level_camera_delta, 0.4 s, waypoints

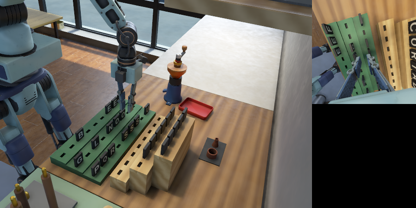R -69 580 791, 0 100 0, 91 0 -42, 22. Base. Camera 714, 4 58 81, 100 -7 0

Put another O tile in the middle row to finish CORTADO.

R478527555501500501500
